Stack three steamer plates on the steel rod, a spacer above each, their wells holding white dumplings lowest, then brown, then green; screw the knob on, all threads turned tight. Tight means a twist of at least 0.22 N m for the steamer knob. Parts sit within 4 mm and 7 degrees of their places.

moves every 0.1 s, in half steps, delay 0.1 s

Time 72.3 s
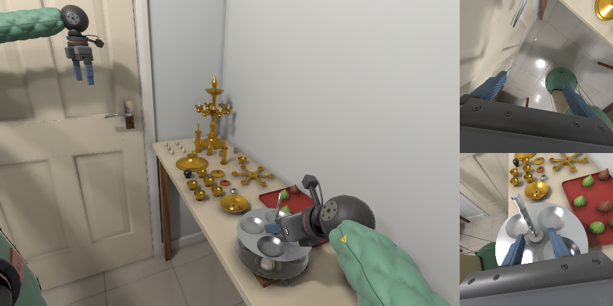C523 R536599373465565568589500546040e545570209 L360542500500600500573500432110e251517443

R550474497493524497500
R546488510493524497500
R560496528491532497500e517474529
R576502542489542498500e525462548
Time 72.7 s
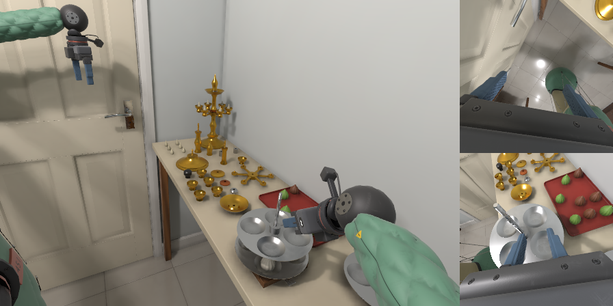C523 R547595373478568570595500530040e546568211 L360542500500600500573500432110e251517444

R587512558489544498500e532452568
R587524568489540498500e537450583
R578534576491534497500e538454593
R568542577494526499500e536458599
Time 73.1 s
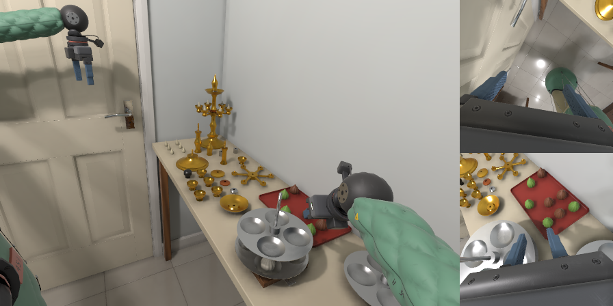C523 R566599387500574567600501500040e552558226 L360542500500600500573500432110e251517444

R558550579496518499500
R548548575496512499500
R535542559
R521528541500504498500
